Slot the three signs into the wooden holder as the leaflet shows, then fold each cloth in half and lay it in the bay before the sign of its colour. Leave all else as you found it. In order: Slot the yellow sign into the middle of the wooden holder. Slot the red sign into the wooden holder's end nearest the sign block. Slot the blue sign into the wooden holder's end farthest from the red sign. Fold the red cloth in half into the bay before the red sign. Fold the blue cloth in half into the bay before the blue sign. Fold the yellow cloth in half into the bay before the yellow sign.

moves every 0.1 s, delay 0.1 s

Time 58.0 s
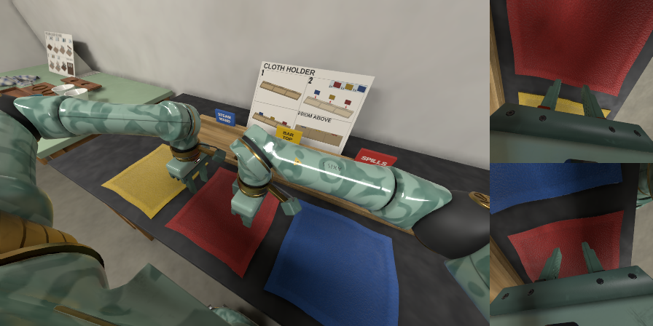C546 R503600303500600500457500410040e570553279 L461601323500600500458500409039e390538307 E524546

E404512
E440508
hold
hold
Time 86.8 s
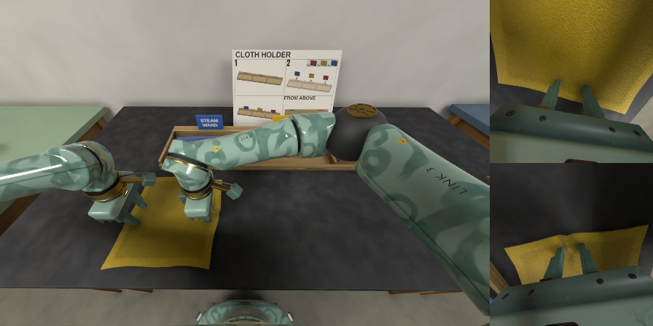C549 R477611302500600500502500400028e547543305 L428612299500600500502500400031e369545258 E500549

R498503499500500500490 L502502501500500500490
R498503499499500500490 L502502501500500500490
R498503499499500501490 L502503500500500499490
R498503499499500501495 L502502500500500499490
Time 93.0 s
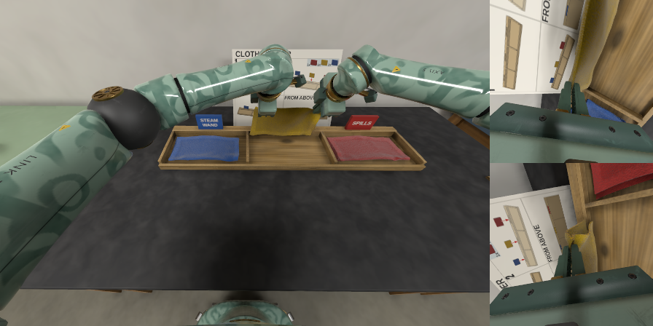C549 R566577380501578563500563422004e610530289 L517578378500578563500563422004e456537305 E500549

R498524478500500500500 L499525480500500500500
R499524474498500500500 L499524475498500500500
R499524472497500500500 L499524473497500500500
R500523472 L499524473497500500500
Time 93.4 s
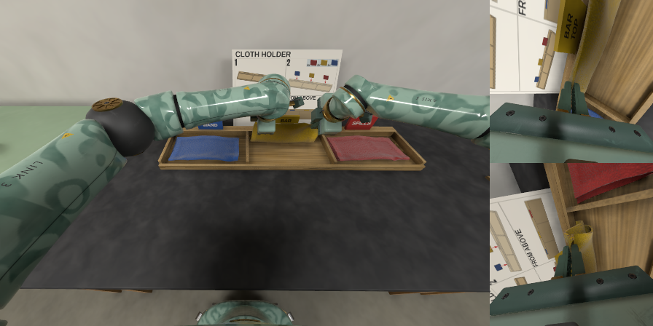C549 R566588372501578562500562422004e614535287 L517588370500578563500563422004e451542306 E500549

R500523472498500501500 L499524473497500500500
R500524472497500500500 L500524472
R500524473497500500500 L500524473498500500500
R500522474498500500500 L499523474497500500500
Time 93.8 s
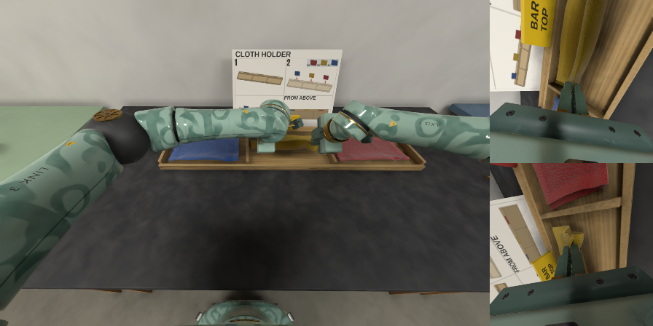C549 R565598360501580560500560420004e618539283 L517599359501580560500560420004e447546306 E500549

R500519477498500500500 L499520477
R500514482 L500515482498500500500
R500509488499500500518 L500509489498500500518
L500503495
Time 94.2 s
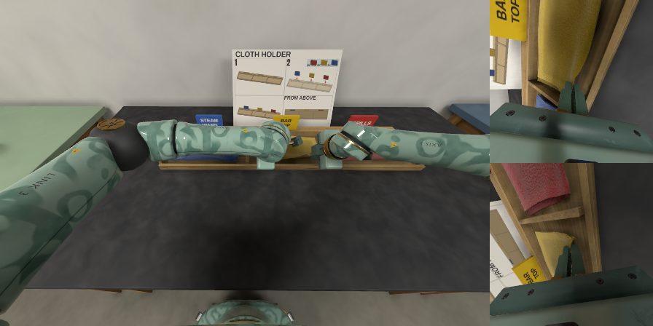C549 R566605352501582558500558418007e621542280 L517606350501582558500558418004e446551305 E500549

R499500497 L500500497
hold
L500498499
hold
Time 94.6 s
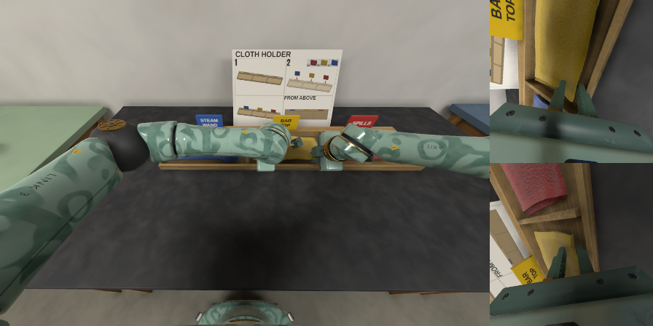C549 R565605351501581558500558419021e621543279 L517607349501582557500557418022e446551305 E500549

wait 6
L500499499
hold
hold
R500497496498500500505 L500496497500500501504
R500493493498500500516 L499491494500500501516
R500484489498500500500 L499483489499500500500
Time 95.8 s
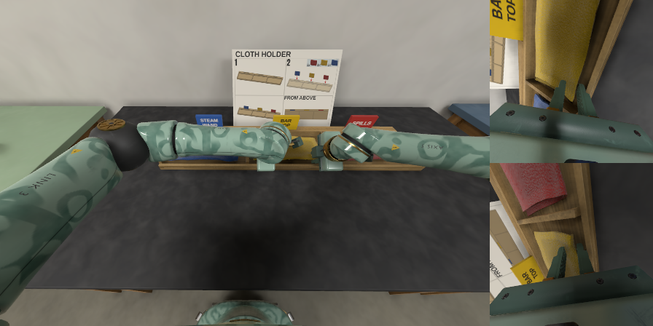C549 R565605351501582557500557418023e622542279 L517606349500582557499557418022e446551305 E500549

R500478479496500500514 L497477478496500500514e494481502
R502471470494500500500 L487472469493500500500
R503473459489499500513 L475471464491500500509
R507478467488499500500 L463478468488500500500
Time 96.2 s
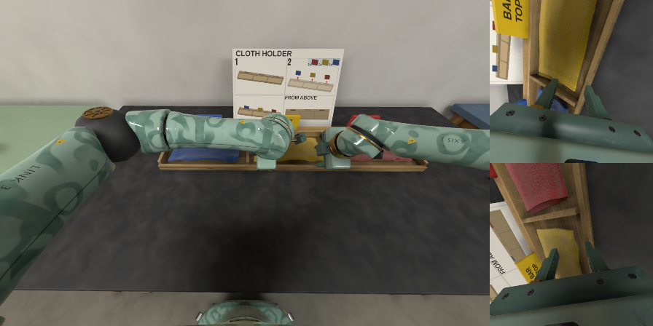C549 R566598345501584554499554416050e624538276 L515598343500584554499554416050e442544306 E500549

R507485471486500499509 L455484472486499501510
R508484468485500499500 L452485470485499501500
R509482466485500500510 L452483467486500500510
R509483467485500500500 L452483467486500500500
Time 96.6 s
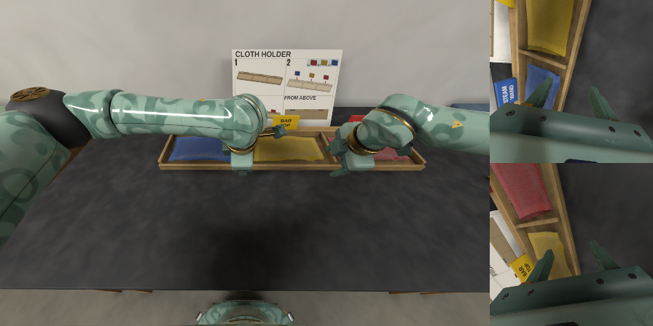C549 R569590331501592538500538408070e628533271 L498590330500593538500538407069e425536304 E500549

R509484468485500500510 L451484468485500501510
R508484467486500499500e506489489 L451484468485500501500
R508483467486500499508e505489490 L452484468485500501508
R508484469486500499500e505491491 L455484469486499501500
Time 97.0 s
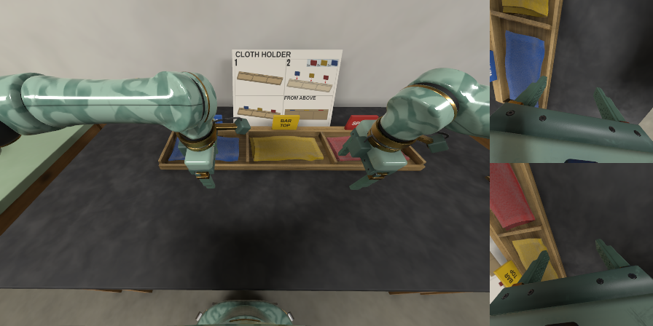C549 R572584318500598519500519402090e630529266 L478584317501598519499519402089e406530297 E500549

R507485473488500500500e503494492 L460485473488499501500
R505489479491500500500e503495495 L471489480491500501500
R503493486494500500500 L481493487494500500500
R502498494 L491497494
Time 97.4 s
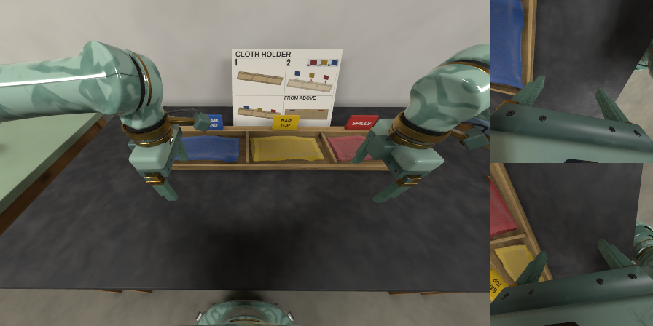C549 R575578307500600503500503400098e632526262 L462578307500600503500503400097e392526288 E500549

R501499499498500500503 L497498498499500500503
hold
hold
R500499499
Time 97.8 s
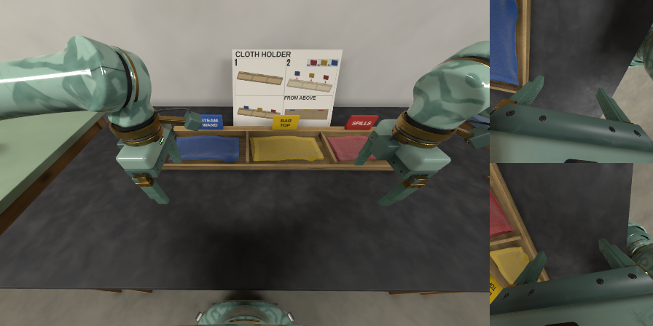C549 R575578305500600499500499400101e632526262 L460577305500600500500500400100e390526286 E500549

hold
hold
hold
hold
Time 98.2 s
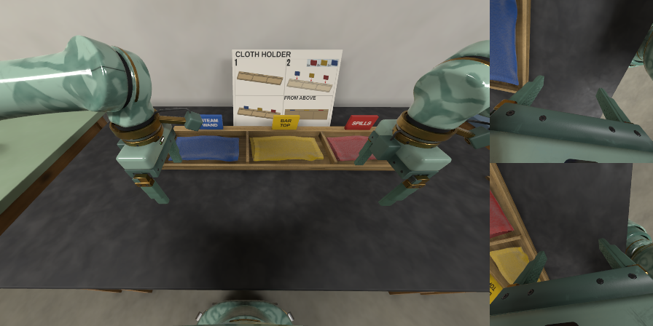C549 R575577305500600500500500400101e632526262 L460577305500600500500500400100e390526286 E500549

hold
hold
hold
hold
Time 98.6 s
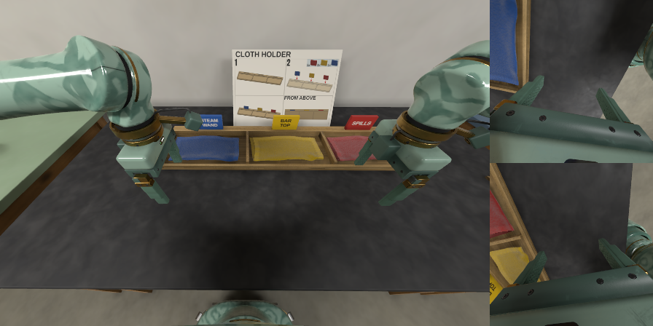C549 R575577305500600500500500400101e632526262 L460577305500600500500500400100e390526286 E500549

done
